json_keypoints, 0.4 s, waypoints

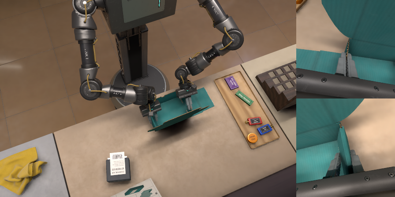R 533 -112 893, 46 1 -89, 0 -100 -2, 25. L 549 109 916, 78 -6 -62, -6 -100 1, 2. Base. Camera 932 -323 2251, -36 16 -92, 39 92 1
{"right": {"points": [477.9, -113.4, 999.5, 533.5, -88.9, 893.6, 533.3, -134.3, 892.7]}, "left": {"points": [455.1, 115.6, 990.4, 548.3, 97.8, 916.0, 549.7, 119.9, 915.7]}, "base": [0.0, 0.0, 0.000]}

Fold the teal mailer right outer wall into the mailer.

{"right": {"points": [479.2, -118.0, 994.9, 534.0, -101.8, 888.1, 533.6, -135.4, 888.1]}, "left": {"points": [456.3, 114.9, 985.3, 549.5, 98.9, 910.8, 550.8, 118.9, 910.8]}}
